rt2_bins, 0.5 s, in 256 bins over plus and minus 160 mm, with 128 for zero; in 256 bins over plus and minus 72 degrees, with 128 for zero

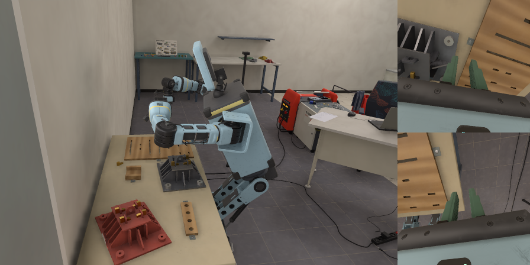R 440 -353 1011, 1 1 -100, 26 -97 -1, 22. L 435 81 1002, 1 0 -100, 26 -96 0, 24. Base. Camera 240 1520 1677, -1 -92 -40, -100 -1 5

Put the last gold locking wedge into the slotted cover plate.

0 128 128 128 128 128 128 204 128 128 128 128 128 128 200 135 113 128
